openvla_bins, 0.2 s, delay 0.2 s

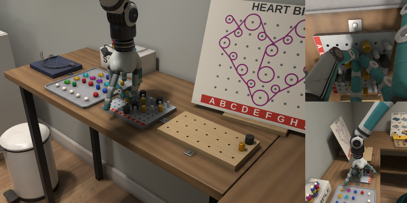R -83 -24 985, 1 88 47, 99 7 -15, 6, tips 0 -10 147, 103 -33 138, 7 10 147, -7 9 147, -102 -33 138. Base. Camera 1280, -1 -88 -47

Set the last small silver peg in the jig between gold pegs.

128 128 128 128 128 128 16 128 127 128 127 128 128 129 128 128 127 129 128 128 128 128 128 128 128
